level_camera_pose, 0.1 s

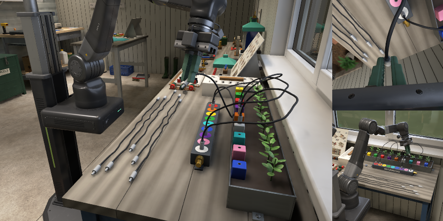R 59 181 654, -23 94 -27, 75 0 -66, 11. Base. Camera 1278, 0 39 92, 100 1 0
R515545413477594473575500434011 B500500500

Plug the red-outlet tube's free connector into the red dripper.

R523535422488598488571500430000
